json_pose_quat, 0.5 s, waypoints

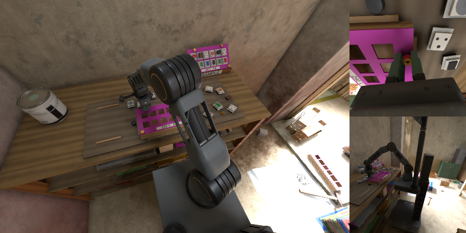R 520 159 80, 0 0 -100, 99 14 0, 17. Base. Camera 9 145 677, 55 -17 -82, -30 -96 0
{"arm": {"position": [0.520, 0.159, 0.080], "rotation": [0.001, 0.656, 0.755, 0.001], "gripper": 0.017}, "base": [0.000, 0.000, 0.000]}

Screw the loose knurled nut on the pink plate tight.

{"arm": {"position": [0.520, 0.160, 0.080], "rotation": [0.000, 0.962, 0.272, -0.001], "gripper": 0.000}}
